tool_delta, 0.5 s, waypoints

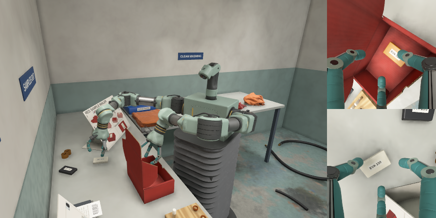R -376 622 1027, -22 97 -4, -68 -12 73, 77, tips 0 -48 147, 40 23 147, -40 23 147. L -83 573 879, -44 86 -24, -3 26 97, 71, tips 0 43 146, 37 -22 146, -38 -21 146. Base. Camera 701, 0 33 94, 100 -2 0

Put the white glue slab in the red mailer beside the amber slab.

R500500500499501499503t500500500i502501500m498501500 L500500500500500500501t500500500i500500500m499500500 B500500500
